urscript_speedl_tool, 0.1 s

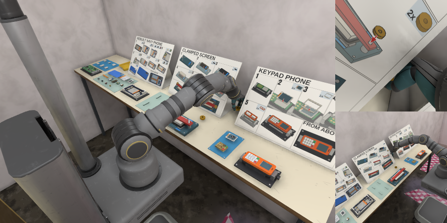R 315 643 869, 0 100 0, 84 0 54, 21, tips 13 23 104, 20 56 105, 5 58 105. Base. Camera 680, -5 59 81, 100 9 0

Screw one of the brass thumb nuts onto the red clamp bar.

speedl(in_tool([-0.030, -0.176, -0.084, 0.00, 0.00, 0.00]), a=5)
rq_move(237)
set_thumb([0.000, 0.009, -0.009])
set_index([0.000, 0.000, 0.000])
set_middle([0.000, 0.000, 0.000])
set_base([0.000, 0.000, 0.00])
